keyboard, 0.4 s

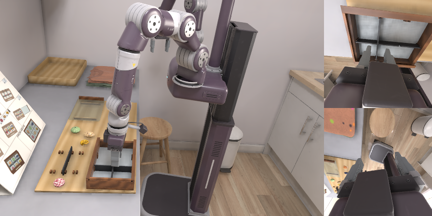R 33 412 1526, 0 100 0, 88 0 48, 94. L -96 608 700, 0 100 0, 3 0 100, 40. Base. Camera 1488, 6 47 88, 99 -12 0

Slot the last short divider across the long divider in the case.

L> a64 r3 w4 e28
